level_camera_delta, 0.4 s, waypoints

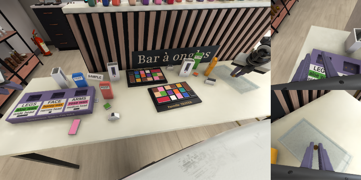R 598 390 477, 35 83 43, 78 0 -63, 15. L -514 314 284, -33 79 52, 85 0 53, 35. Base. Camera 431, 0 75 67, 100 0 0

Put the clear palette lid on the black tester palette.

R493363498500494500494 L500500500 B500500500
